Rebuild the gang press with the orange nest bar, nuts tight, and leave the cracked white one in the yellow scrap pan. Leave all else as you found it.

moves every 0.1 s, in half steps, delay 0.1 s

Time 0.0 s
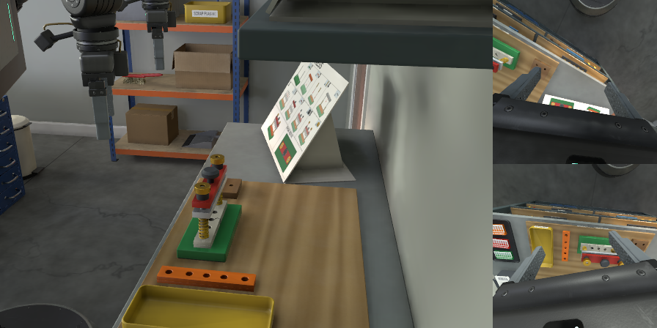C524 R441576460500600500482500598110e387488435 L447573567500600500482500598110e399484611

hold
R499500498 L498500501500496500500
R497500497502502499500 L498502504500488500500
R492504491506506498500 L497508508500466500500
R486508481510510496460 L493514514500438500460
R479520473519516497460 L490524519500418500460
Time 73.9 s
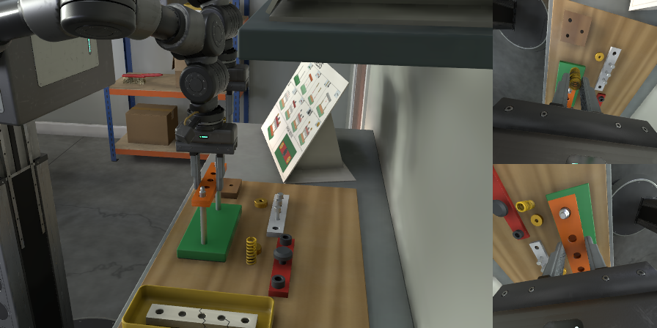C524 R482620483500600500401500515034e451524438 L488597520500600500599500485019e494505578

R498552501500500500500
R498552501e509534508
R498554501e508532506
R501552502
R498544501
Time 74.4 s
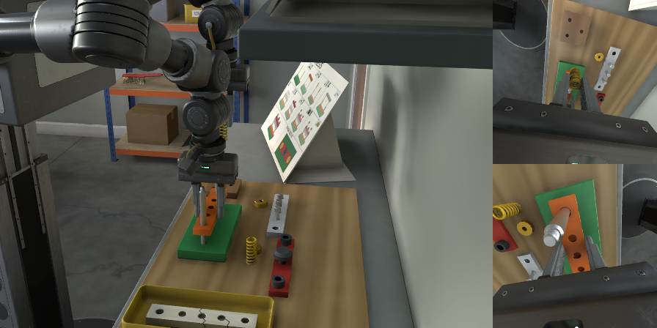C524 R482633483500600500401500515034e453532439 L488596520500600500599500485019e494505578

R498528501
R498514501500500500512
hold
hold
hold
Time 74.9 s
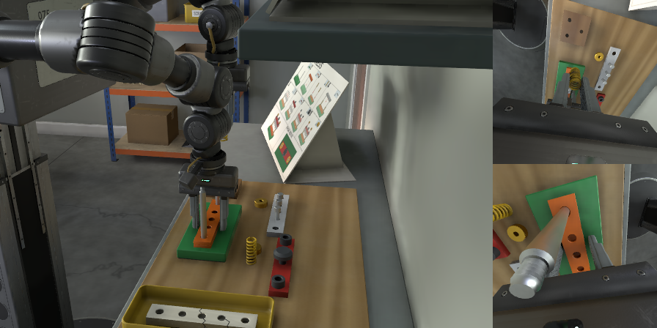C524 R482639483500600500401500515046e454537440 L488596520500600500599500485019e494505578

hold
hold
R500490500
R500478500
R500456500
R500438500
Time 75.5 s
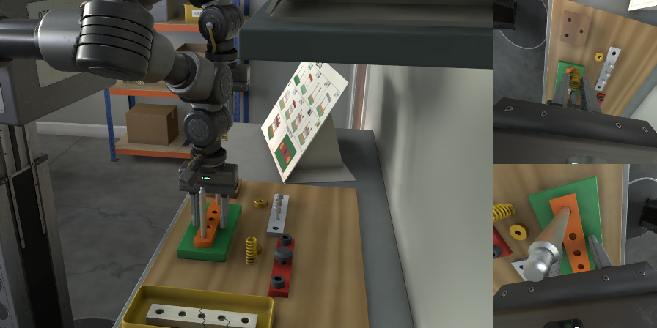C524 R482636483500600500401500515046e454535440 L488596520500600500599500485019e494505578

R502430499
R505428493500500500490e488446495
R521430479e485444495
R538438461
R553460442
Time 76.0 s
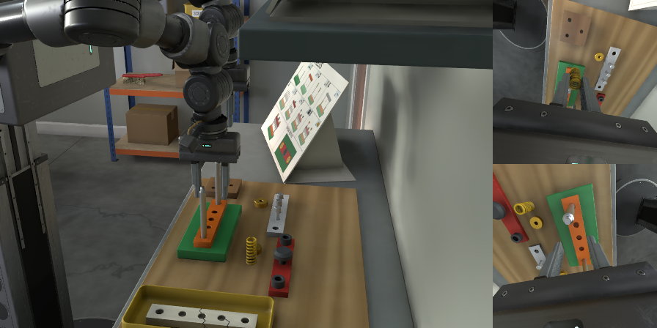C524 R485617480500600500401500515036e449520437 L488596520500600500599500485019e494505578

R564490430
R567526431
R561552439
R542566457
R526566475
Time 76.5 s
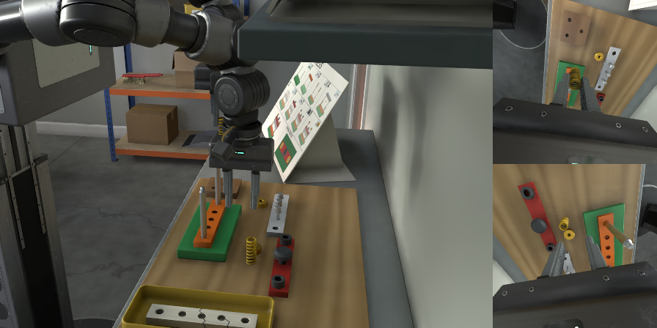C524 R501620463499600500401499515036e452527438 L488596520500600500599500485019e494505578

R509550489
R502528499
R498512501
hold
hold
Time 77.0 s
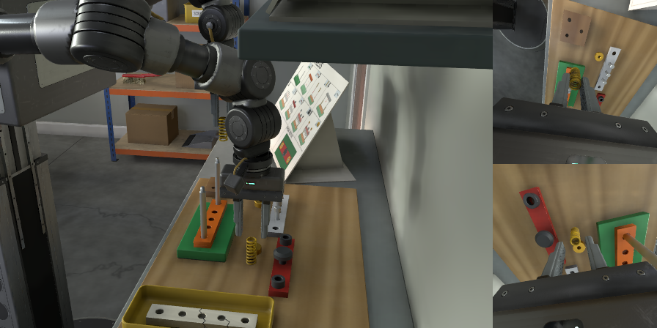C524 R503629461500600500401500515036e453532439 L488596520500600500599500485019e494505578

hold
R500506500
R500514500
R498526501e504514505
R501532502e504514505
R501526502
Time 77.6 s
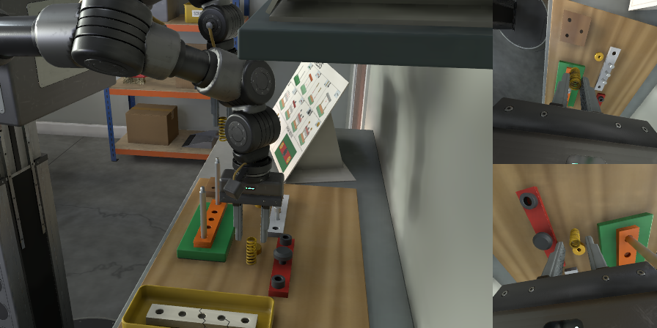C524 R503634461500600500401500515036e454535440 L488596520500600500599500485019e494505578

R500514500
R500504500
hold
R498500501500500500480
hold
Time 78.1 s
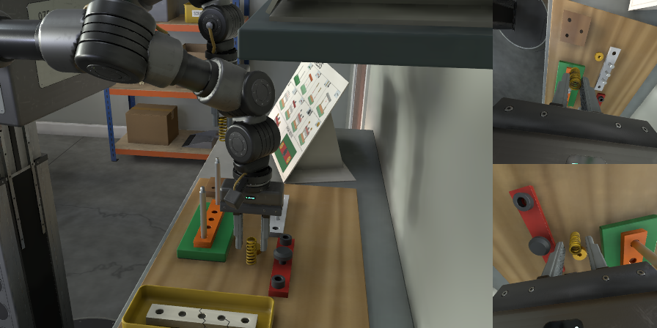C524 R503636461500600500401500515036e454536440 L488596520500600500599500485019e494505578

hold
hold
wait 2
R500490500500500500496
R500478500
R500456500
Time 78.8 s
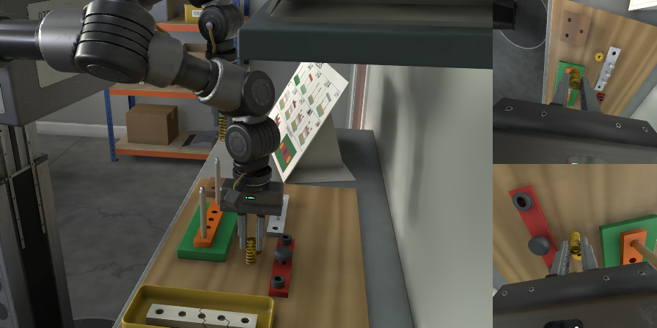C524 R503636461500600500401500515019e454536440 L488596520500600500599500485019e494505578

R500438500
R499426498
R497424500 L499500498
R496426501 L499500493
R488428505 L497500484
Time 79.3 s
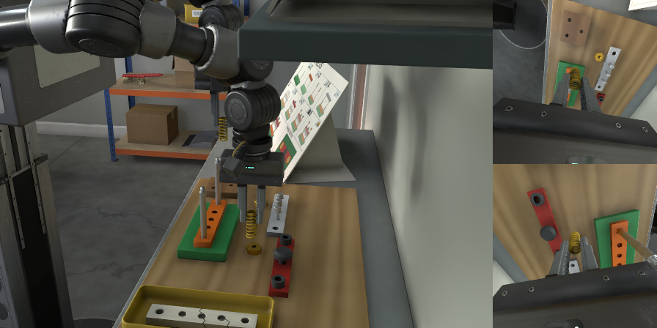C524 R503620461500600500401500515019e451525438 L488596520500600500599500485019e494505578

R470426511e477444486 L495502470
R445426519e466440474 L493504456
R423432528e461444468 L491504447
R413446531e460454466 L489504448
R425472526 L491504457
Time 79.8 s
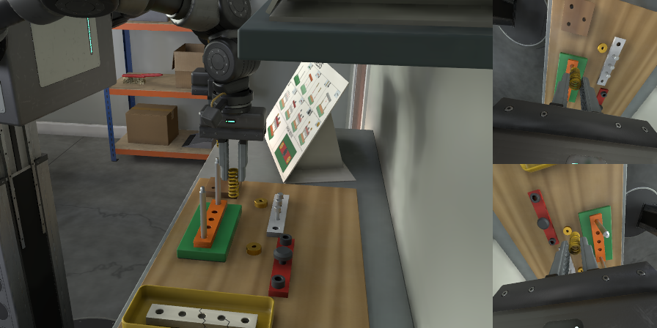C524 R493600465501600500401501515019e444511433 L487597511500600500599500485019e491507569

R446496521 L495504470
R474508512 L500502484
R491508505 L502500496498498501500
hold
L498500501500500500500
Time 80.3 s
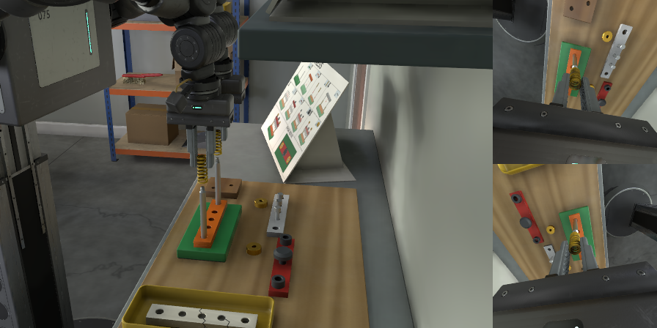C524 R481598470500600500401500515019e440508429 L486598504500600500599500486019e489508563

hold
hold
R498504501 L500504500
R500510503 L500508500
R500514503 L500514500
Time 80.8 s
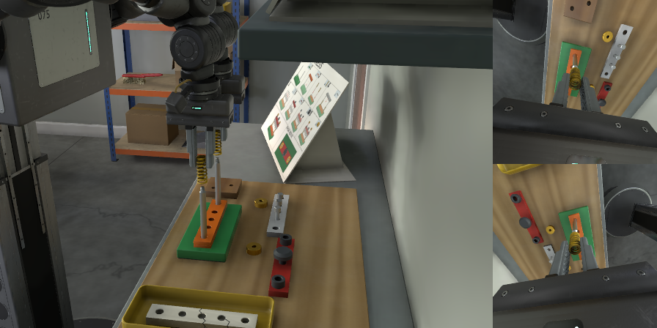C524 R480598470500600500401500515019e440508429 L485598504500600500599500485019e489508563

R500518500 L500518500
R499520498 L500520500
R499522498 L500522500
R500526500 L500528500
R498534501 L501534502
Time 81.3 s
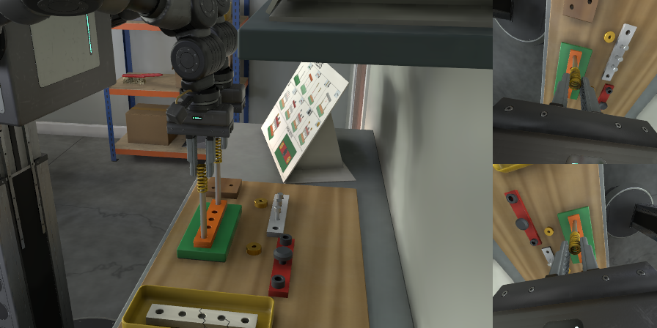C524 R480603470500600500401500515019e441512428 L485603504500600500599500485019e490512562

R500544500 L501542502
R500550500 L500550500e505528490
R500554500 L499554498
R498554501 L498554501
R498554501e511532504 L498554501
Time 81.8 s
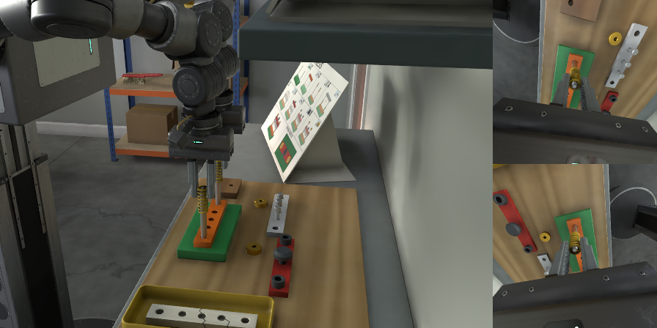C524 R480615470500600500401500515019e444520428 L486615504500600500599500485019e492519559

R500550500 L500550500
R500540500 L500538500
R500526500500500500513 L500526500500500500513
R498512501
L498502501
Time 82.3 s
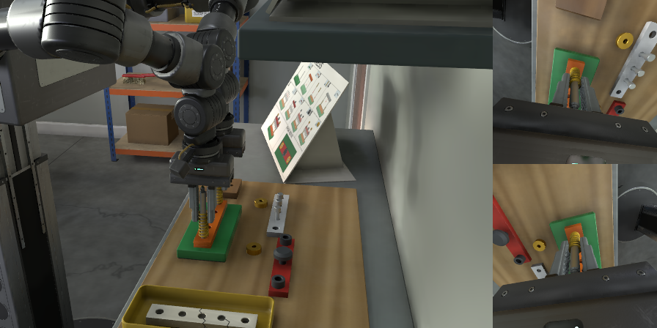C524 R480627470499600500401500515019e447528429 L486627504500600500599500486022e493528558

hold
R500500500
hold
hold
hold
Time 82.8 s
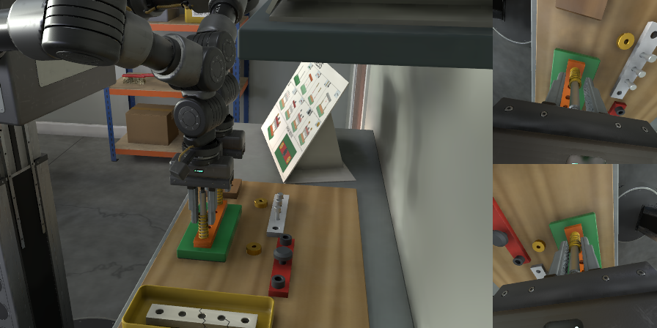C524 R480628470500600500401500515032e447528429 L486627504500600500599500485032e493528558

hold
hold
R500490500 L500492500
R500478500 L500478500
R498456501 L498456501
R498438501 L498438501
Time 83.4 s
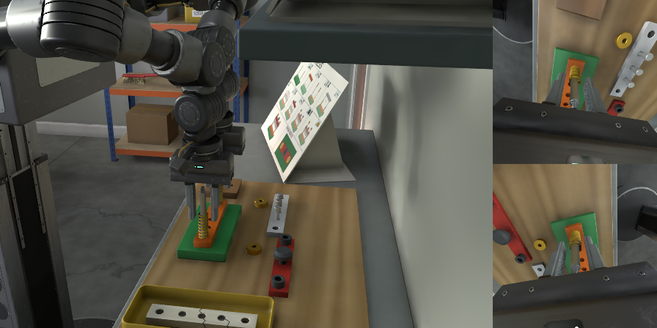C524 R480623470500600500401500515032e446525428 L485622504500600500599500485032e493525559

R501428502 L503428500e491446511
R509426498 L508428501e489446512
R529434491 L531436502e492454515
R554446482500500500520 L556448504500500500518
R575478476e515486532 L579480505
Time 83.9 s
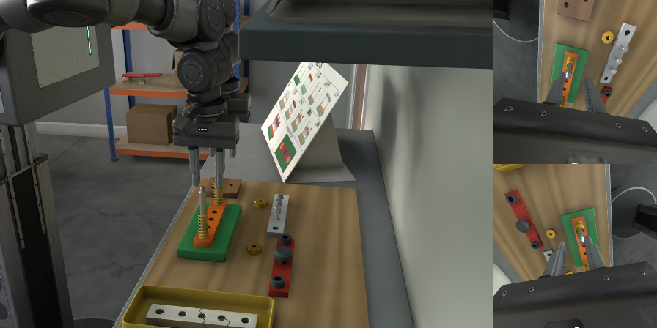C524 R484606468500600500401500515032e443515429 L490606504500600500599500485032e491514561

R591508470 L596512506
R598540467 L602544506
R597562465 L595564505
R587574469 L572572503
R575576474 L547574502
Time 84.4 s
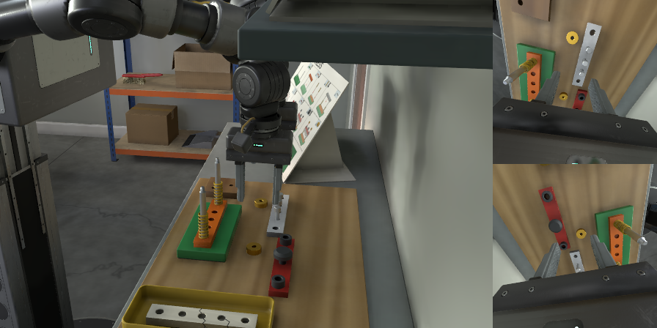C524 R509613460499600500401499515052e452521441 L514614506499600500599501486050e492520561

R549574483 L523574501
R525572492 L506570500
R509560498 L497554500
R502542499 L499532498e499516496
R499520498 L499514498
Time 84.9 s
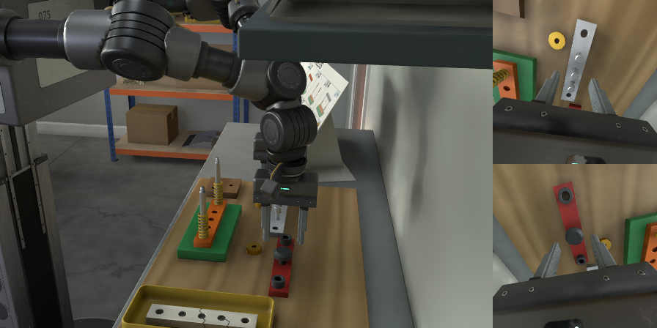C524 R518632457500600500401500515052e459540454 L519632506500600500599500485050e493535557

hold
hold
hold
R500508500 L501508502
R502516499 L504516502
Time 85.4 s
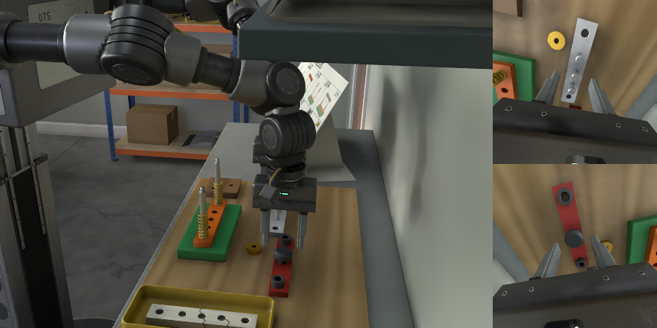C524 R518632457500600500401500515052e459540453 L519632506500600500599500485050e493535557

R502528499e504532507 L503528500
R501536502 L500536500e504538499
R498542501 L498540501
R500540500 L500540503
R500528500 L500530500
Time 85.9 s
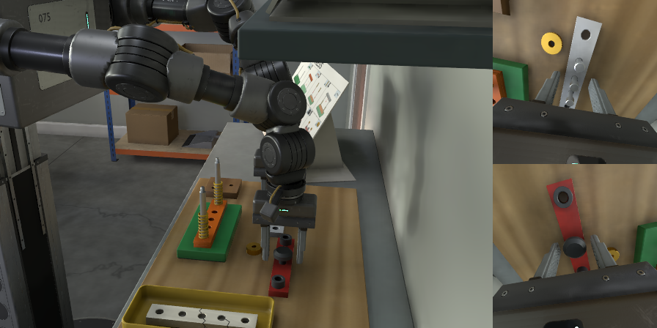C524 R518642457500600500401500515052e460549456 L519642507500600500599500485050e493544556

R498518501 L499520498
hold
hold
R500500500
R500500500500500500476 L500500500500500500476
hold
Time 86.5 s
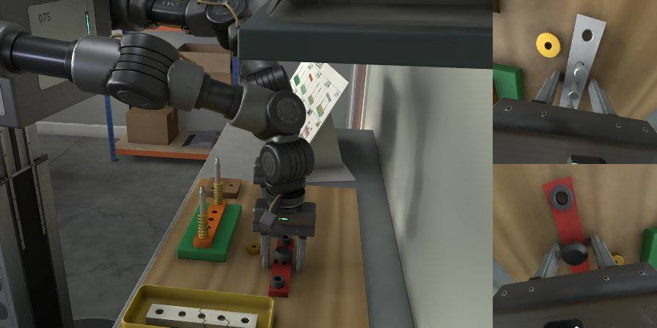C524 R518645457500600500401500515052e460551457 L519644506500600500599500485050e492546555

hold
hold
hold
hold
hold
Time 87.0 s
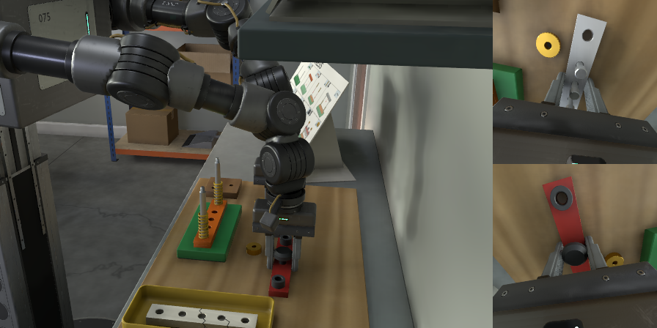C524 R518645457500600500401500515036e460551457 L519645506500600500599500485034e492546555

R500500500500500500492 L498500501500500500490
hold
hold
hold
hold
hold
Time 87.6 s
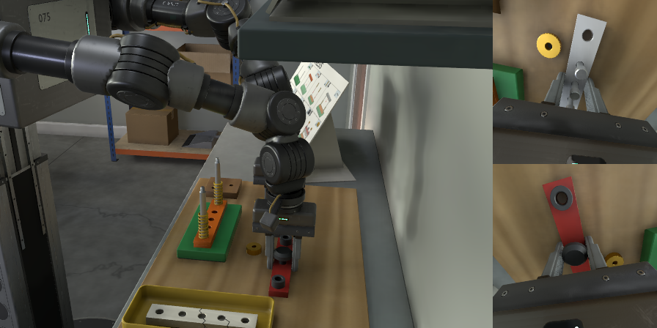C524 R518645457500600500401500515035e460551457 L519645506500600500599500485034e492546555

L502490499
L502478499
L500456500
L497436500
L486424493
L470424484
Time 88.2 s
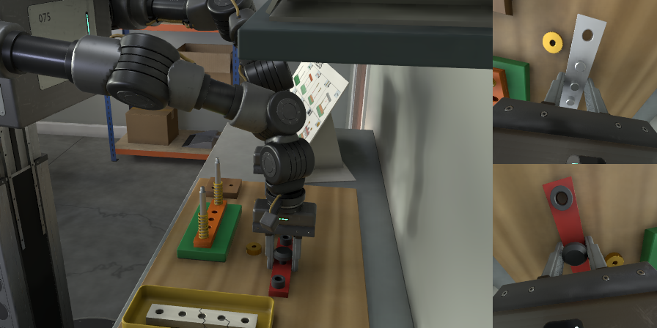C524 R518645457500600500401500515035e460551457 L519636506500600500599500485034e493540557

L445424471
L425424460e481440485
L414424453
L410426452
L410432452
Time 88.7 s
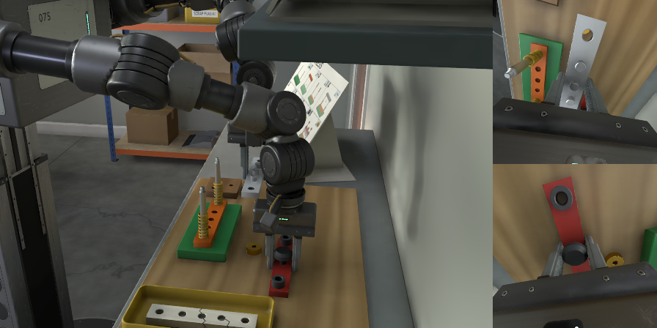C524 R518645457500600500401500515035e460551457 L503616498500600500599500485034e490525555

L415442455
L433468466
L453494477
L478508487
L493508495
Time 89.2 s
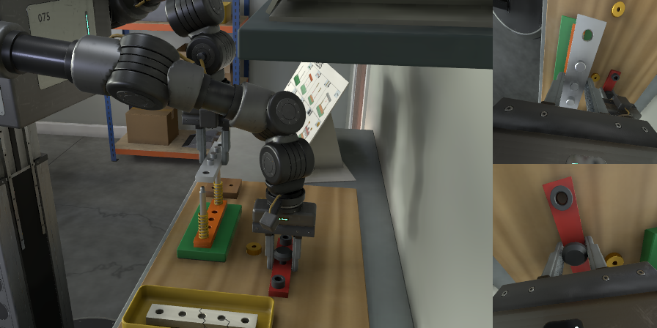C524 R518645457500600500401500515035e460551457 L483605487500600500599500485034e482518546

L500504500
hold
hold
hold
L498502501
L498508501
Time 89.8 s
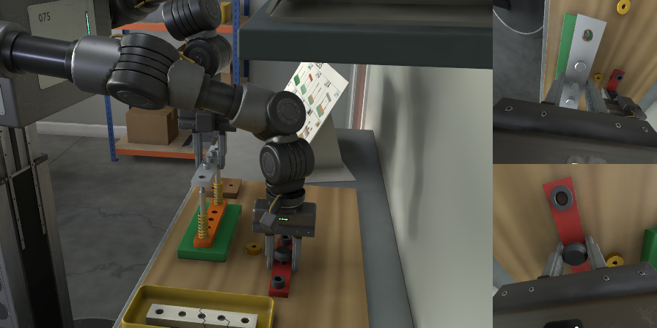C524 R518645457500600500401500515035e460551457 L483606487500600500599500485034e482519546

L500514500
L500516500
L500518500
L500520500
L500526500
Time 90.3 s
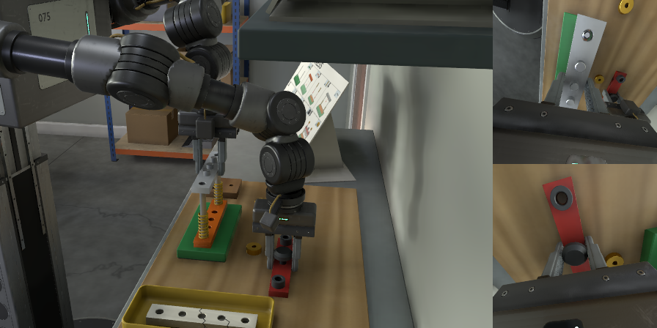C524 R518645457500600500401500515035e460551457 L483611487500600500599500485034e483523546

L498532501
L498540501e502520496
L500542500
L500532500
L500520500500500500512
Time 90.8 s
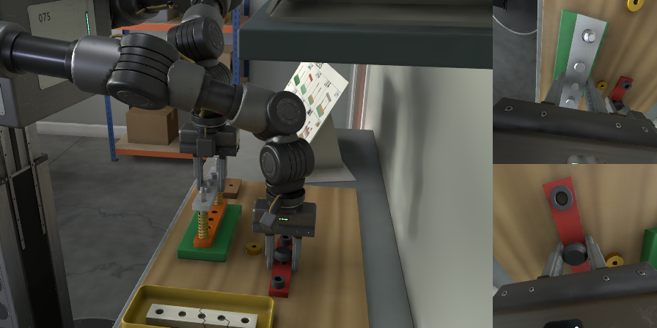C524 R518645457500600500401500515035e460551457 L483620487500600500599500486034e484528544

hold
hold
hold
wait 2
L498492501
R498498501 L500478503
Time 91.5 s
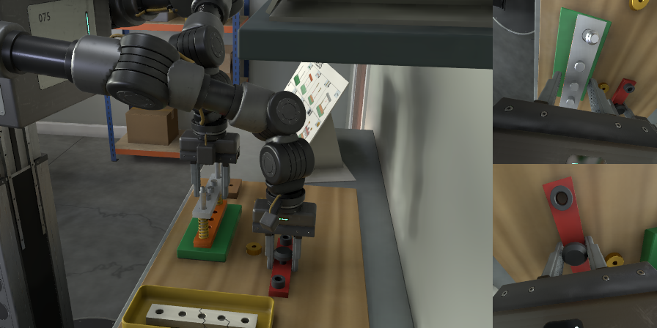C524 R518645457500600500401500515035e460551457 L483622487500600500599500486046e484529544

R498490501 L503456503500498500500
R498478501 L508438509500494500500
R497454503 L521430527500482500500
R491434508 L537434548500470500500e519446552
R473422524 L552454566500458500500e528456566
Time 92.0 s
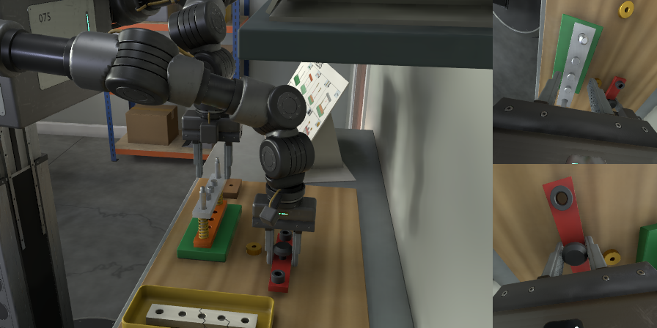C524 R518640457500600500401500515035e459548455 L485610490500600500600500492046e485522548

R453422541 L560484578500450500496e537480572
R438422554 L564518579500448500500
R425424563 L564546579500448500500
R422424566e475436469 L559564573501452502500
R421424567e478426487 L552572566500456500500
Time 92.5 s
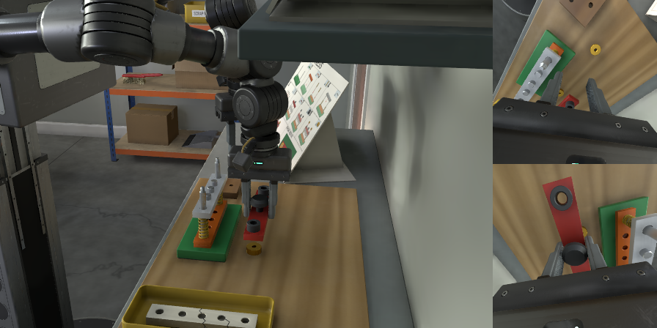C524 R503618470501600499401501515035e452526440 L503611511500600500592500540042e497523570

R422430566e480428499 L534572545500472500500
R424438565e481428509 L518574524500484500500
R439466551e489454512 L507572508
R457496533e498486507 L501570502
R478508517 L500562500
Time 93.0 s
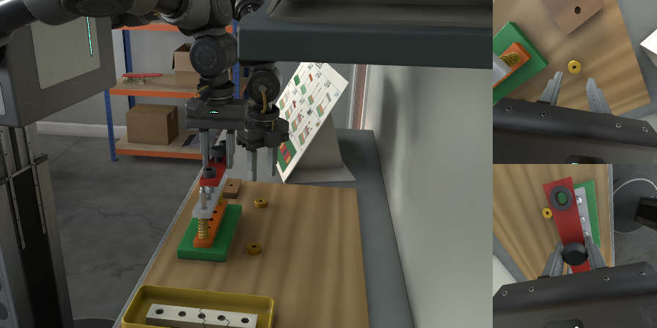C524 R485604486501600499401501515035e449513441 L509631520499600500582501557042e500537574

R494510508 L502550499
L500530500
hold
hold
hold
